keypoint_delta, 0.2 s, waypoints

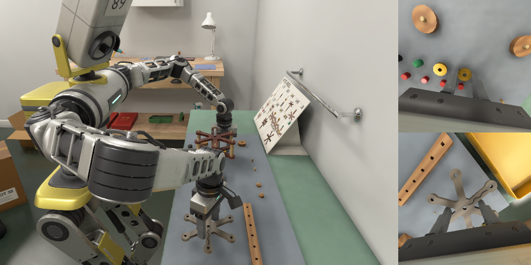R 26 542 522, 0 100 0, -54 0 -84, 62. L 109 591 1024, 0 100 0, 100 0 -4, 31. Base. Camera 1386, 0 44 90, 100 0 0

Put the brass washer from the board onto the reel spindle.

R500500500497500496502500504 L500462500469501501530501499 B500500500
